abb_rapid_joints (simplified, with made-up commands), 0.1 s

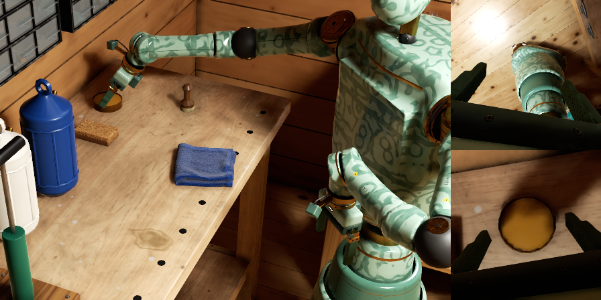R joints 52 55 -32 51 65 -70 46, 570 -666 43, 42 -34 -84, -63 -78 0, 110. L joints 83 49 -97 140 104 -104 125, 294 171 60, 0 0 -100, 0 -100 0, 110. Torso joints 352. Camera 1058 1177 1152, -35 -74 -57, -91 40 4
T_ROB_R: MoveAbsJ [51.9,55.2,-31.9,51.1,64.8,-69.5,45.9], v10, fine, tool0;
T_ROB_R: g_MoveTo 110.0;
T_ROB_L: MoveAbsJ [83.2,49.1,-96.9,140.4,104.2,-104.1,125.2], v10, fine, tool0;
T_ROB_L: g_MoveTo 110.0;
Set_torso [352.4];

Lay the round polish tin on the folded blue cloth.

T_ROB_R: MoveAbsJ [53.6,52.4,-32.4,44.9,62.7,-65.3,41.9], v300, fine, tool0;
T_ROB_L: MoveAbsJ [83.1,49.1,-96.9,140.4,104.3,-104.1,125.2], v10, fine, tool0;
